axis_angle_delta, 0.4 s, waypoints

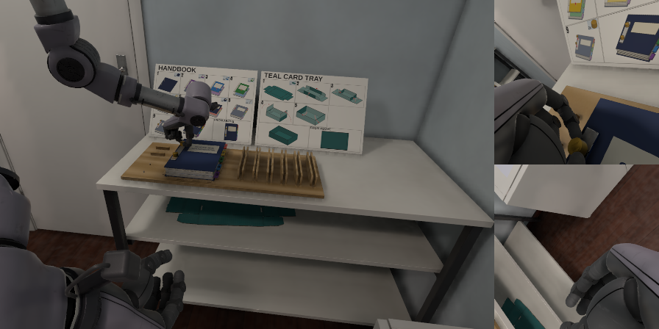R 273 -207 183, 37 90 -23, 26 -34 -91, 16, tips 15 31 124, 22 62 125, 5 62 125, -12 63 122, -31 63 109. L 309 451 54, -1 0 -100, 64 -77 0, 5, tips 15 -32 108, 22 -59 109, 5 -44 67, -12 -41 58, -27 -38 54. Base. Camera 297 -485 491, 23 85 -48, 97 -23 5

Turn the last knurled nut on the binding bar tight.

right position: 0.0 0.0 0.0; gripper: 1.6; thumb: 0.0 0.0 0.0; index: 0.0 0.1 0.0; middle: 0.0 0.0 0.1; ring: 0.0 0.0 0.0; little: 0.0 0.0 0.0
left position: 0.1 0.3 0.0; rotation: 0.00 -0.01 -1.00 50.8; gripper: 0.0; thumb: 0.2 -1.0 -0.5; index: -0.1 0.9 -0.5; middle: 0.0 -0.1 -0.3; ring: 0.0 -0.1 -0.2; little: 0.0 -0.1 -0.2
base: 0.0 0.0 0.0
